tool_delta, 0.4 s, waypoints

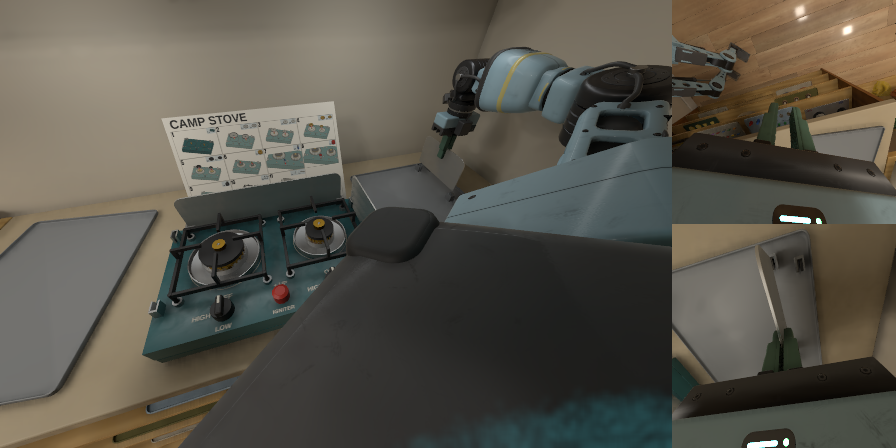R 335 352 644, -2 100 0, 95 1 30, 3. L -416 249 -182, 0 100 0, -97 0 24, 18. Base. Head -54 46. Camera 472, 0 72 69, 100 0 0

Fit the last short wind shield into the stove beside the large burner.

R487359424500499500497 L500500500 B500500500
